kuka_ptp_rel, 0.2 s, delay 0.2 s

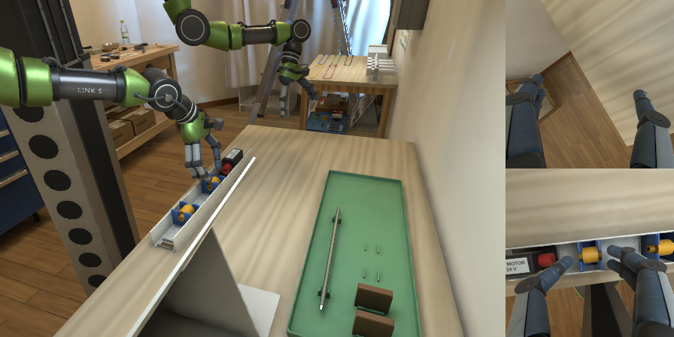R joints -35 -39 115 9 -35 140, 262 -129 67, 25 -16 -96, -46 -89 3, 50, tips 0 -34 146, 12 33 147, -12 33 146. L joints 8 16 75 21 -112 21, 562 232 104, 29 -9 -95, -84 -49 -22, 126, tips 0 75 145, 12 -74 147, -12 -74 147. Torso joints 816. Base. Camera 324 -798 454, 6 86 -50, 100 -8 -2

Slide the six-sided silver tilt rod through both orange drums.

R: PTP_REL {A1 -0.15, A2 -0.06, A3 0.09, A4 -0.18, A5 -0.01, A6 0.26}
R: GRIP(49.9)
